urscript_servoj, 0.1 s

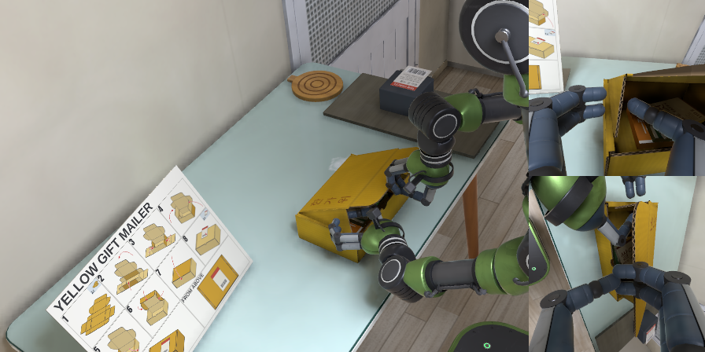R joints -54 -10 113 3 -105 56, 339 32 175, 59 -2 -81, 81 -2 59, 0, tips 0 -5 128, 12 4 130, -12 4 130. L joints -1 -21 75 112 -55 -36, 443 111 113, 98 -17 -13, -17 -99 2, 24, tips 0 21 129, 12 -20 130, -12 -21 131. Torso joints 735. Base. Camera -109 933 1114, 51 -56 -65, -81 -57 -14
servoj([-0.9450, -0.1749, 1.9670, 0.0567, -1.8339, 0.9808]) # right
rq_move(255) # right
set_thumb([0.000, -0.005, 0.128]) # right
set_index([0.012, 0.004, 0.130]) # right
set_middle([-0.012, 0.004, 0.130]) # right
servoj([-0.0142, -0.3680, 1.3141, 1.9607, -0.9545, -0.6219]) # left
rq_move(206) # left
set_thumb([0.000, 0.021, 0.129]) # left
set_index([0.012, -0.020, 0.130]) # left
set_middle([-0.012, -0.021, 0.131]) # left
set_torso([0.735])
set_base([0.000, 0.000, 0.0000])

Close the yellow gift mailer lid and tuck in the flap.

servoj([-0.9416, -0.1732, 1.9636, 0.0584, -1.8339, 0.9781]) # right
set_thumb([0.000, -0.004, 0.128]) # right
set_index([0.012, 0.004, 0.131]) # right
set_middle([-0.012, 0.004, 0.131]) # right
servoj([0.0032, -0.5104, 1.5812, 1.6785, -0.8235, -0.1707]) # left
rq_move(202) # left
set_thumb([0.000, 0.022, 0.129]) # left
set_base([0.000, 0.000, -0.0002])
